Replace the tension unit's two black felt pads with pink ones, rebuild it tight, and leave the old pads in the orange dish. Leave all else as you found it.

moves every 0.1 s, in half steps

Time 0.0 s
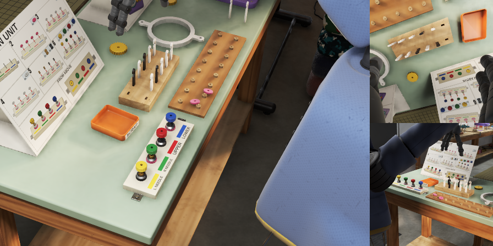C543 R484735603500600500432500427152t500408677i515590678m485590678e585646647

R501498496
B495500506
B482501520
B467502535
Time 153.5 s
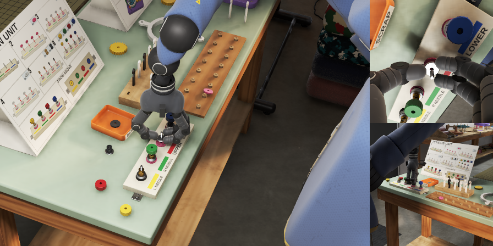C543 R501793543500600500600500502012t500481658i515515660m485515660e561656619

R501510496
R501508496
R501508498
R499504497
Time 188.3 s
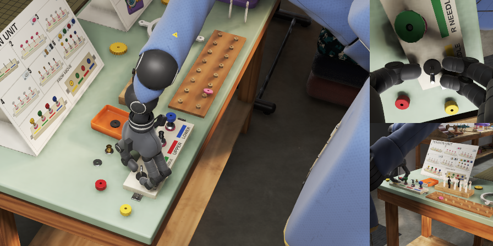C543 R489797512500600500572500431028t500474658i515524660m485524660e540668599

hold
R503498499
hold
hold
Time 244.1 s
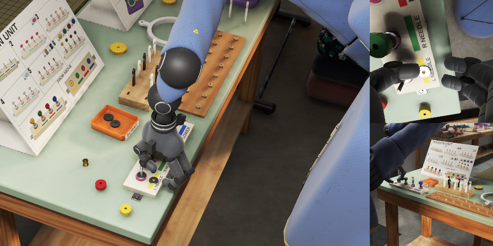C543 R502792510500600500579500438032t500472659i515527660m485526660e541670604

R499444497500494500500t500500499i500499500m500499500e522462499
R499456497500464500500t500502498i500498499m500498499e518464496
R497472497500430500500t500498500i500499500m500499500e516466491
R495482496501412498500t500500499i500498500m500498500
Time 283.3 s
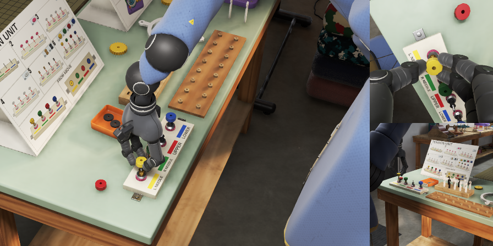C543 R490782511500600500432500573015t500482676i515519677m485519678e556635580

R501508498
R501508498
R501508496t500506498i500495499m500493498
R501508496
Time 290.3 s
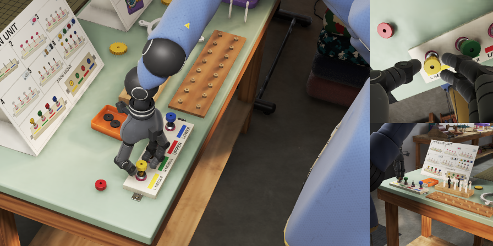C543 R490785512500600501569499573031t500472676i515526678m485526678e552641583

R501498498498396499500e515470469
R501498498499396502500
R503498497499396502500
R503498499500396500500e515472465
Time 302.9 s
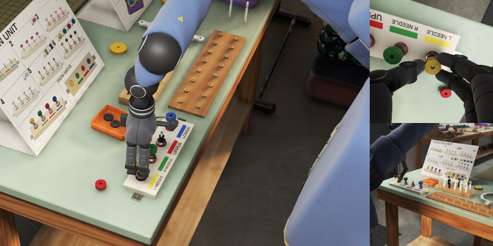C543 R490785513500600500476500403017t500479677i515519678m485518678e544663601

R503500497500598500500
R504500495500600500500
R502500494501600498500e488532511
R502500494501598498500
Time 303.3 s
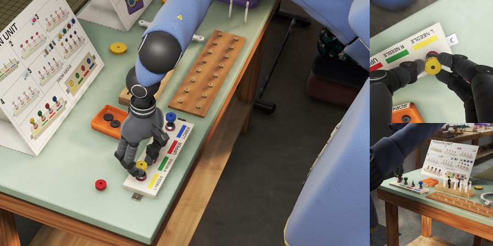C543 R490785513500600499418500443017t500479677i515519678m485518678e542669604

R502500494502578501500
R501500496502538501500
hold
hold
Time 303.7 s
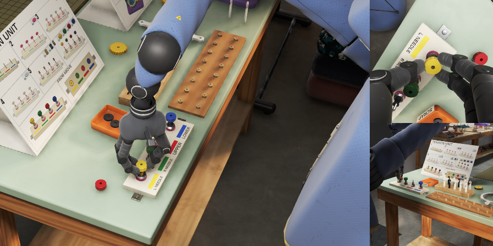C543 R490785512500600500403500476017t500479677i515519678m485518678e540672605

Rt500507497i500494498m500495498e503490497
Rt500502499i500498499m500498499e507478492
R499498496t500499500i500501500m500501500e510474491
R499496496500492500500t500498500i500502500m500502500e510476491
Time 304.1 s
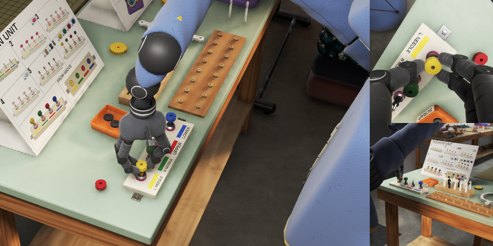C543 R490785512500600500403500476018t500478677i515520678m485519678e542668603

R501496498500458500500t500497500i500503500m500503500e510474491
R501496498500422500500t500496500i500504500m500504500
R501498498500404500500t500496500i500505500m500505500e510472489
R499500497498400499500
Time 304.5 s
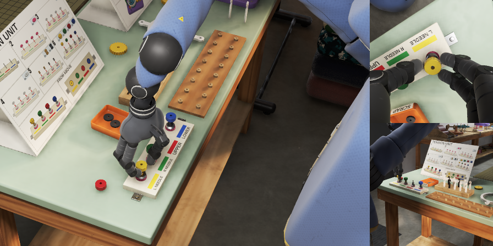C543 R490785512500600500425500434027t500474677i515524678m485523678e544662600

R498498499500402500500i500502500
R498498499500406500500e504488495
R499496497500408500500
R501498498500408500500
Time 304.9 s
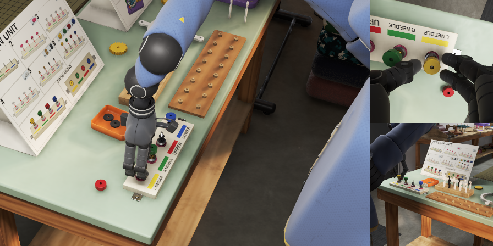C543 R490785512500600500477500403031t500472677i515526678m485525678e545658598

R501498498500404500500e512472483
R499498496500402500500
R499496496499400502500e514468479
R501498496500400500500
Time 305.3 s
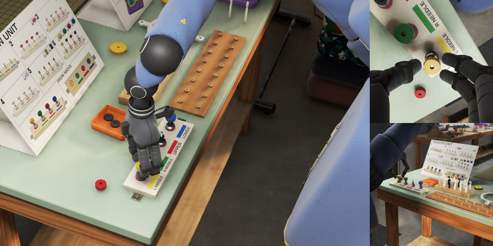C543 R490785512500600500554500416031t500472677i515526678m485525678e548652593

R501498498500400500500e512470477
R499500497500398500500
R499498497500396500500e514468473
R501498496498396499500
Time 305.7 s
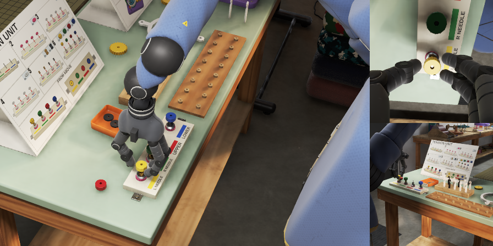C543 R489785512500600500597500475031t500472677i515526678m485525678e551645587

R501498496498396499500e515468469
R501498496499396502500
R501496496499396502500
R503496497500398500500e514472467
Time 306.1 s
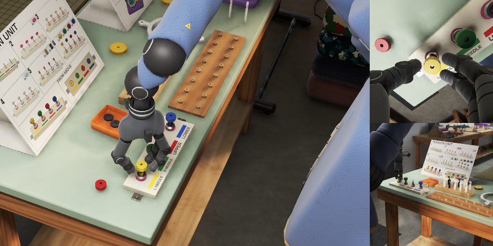C543 R490785512500600500591500541031t500472677i515526678m485525678e554638580

R501498498500396500500
R501498496500396500500e516472461
R501498496498396499500
R503498499498396499500e516474461
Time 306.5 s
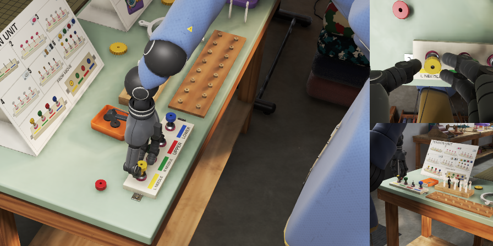C543 R490785511500600500528500596031t500472677i515526678m485525678e558631572

R504498501500396500500
R503498499499396502500
R503498499498396499500e515478459
R503498499500396500500
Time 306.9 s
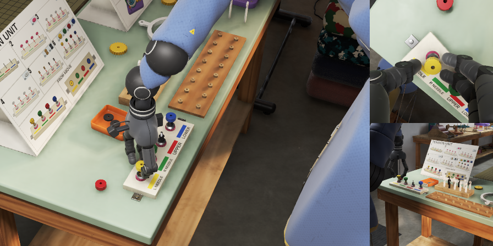C543 R490785512500600500453500588031t500472677i515526678m485525678e562625562

R501496498500424500500
R503498499500464500500
R500498500
hold
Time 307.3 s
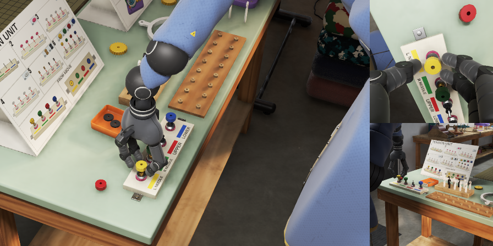C543 R490785512500600500425500567031t500472677i515526678m485525678e563623557

Rt500502500i500499500m500499500
Rt500506500i500495500m500495500
Re493510521
R500498500500502500500t500506500i500495500m500495500
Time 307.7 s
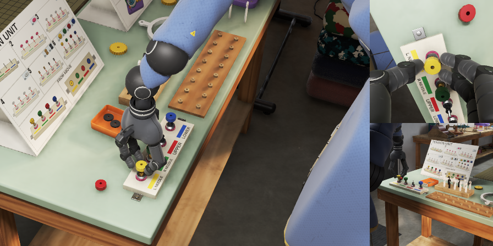C543 R490785512500600500426500567023t500477677i515522678m485522678e563624559

R500500500t500506500i500495500m500495500e487514529
Rt500501500i500495500m500495500e485516529
Ri500495500m500495500e487516529
R501500498500502500500t500505498i500498499m500499499e489516526
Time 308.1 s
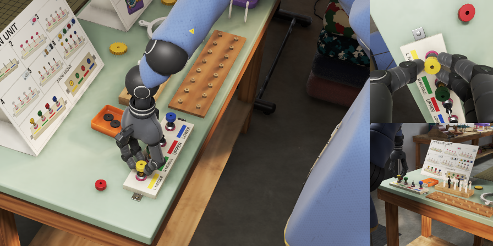C543 R490785512500600500426500568018t500478678i515518679m485518678e561626564

Rt500510496i500497498m500497498e487516525
Rt500513495i500494497m500495497
Rm500493498
R501500498502528501500t500512496m500494498
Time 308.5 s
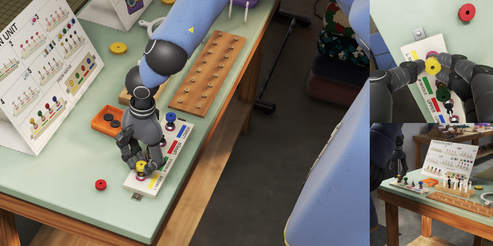C543 R490785512500600500427501568016t500480677i515518678m485518677e560628568

R501498498502568501500
R498498499500596500500i500493498
R498500499500604500500
R500500500500604500500
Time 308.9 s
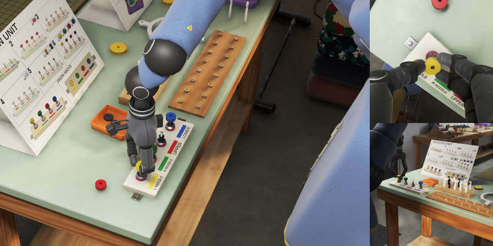C543 R490785512500600500470501595015t500480677i515518678m485517677e556633576

R500500500502602501500e483532536
R500500500502602501500
R500500500502604501500e482532532
R500500500500604500500
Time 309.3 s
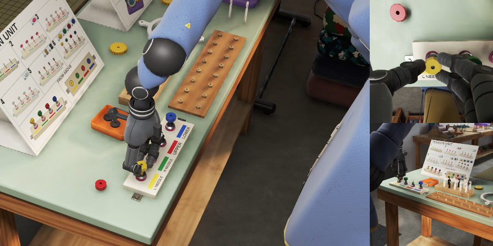C543 R490785512500600500552500585015t500480677i515518678m485517677e553640583

R500500500501606498500e482536532
R502500501501604498500
R502500501502604501500
R502500501502602501500e484536528
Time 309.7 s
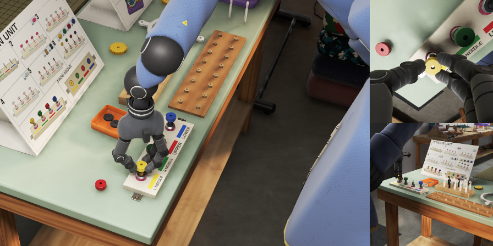C543 R489785512500600500597500525015t500480677i515518678m485517677e550648590

R502500501501602498500
R503500499501602498500e485534524
R503500499500602500500
R503500499502600501500
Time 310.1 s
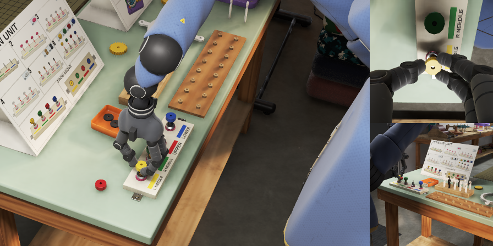C543 R489785512500600499588500452015t500480677i515518678m485518677e547655596

R503500499501598498500e484534520
R503500499501600498500e489524513
R503500497500596500500e495514507
R503500497502590501500
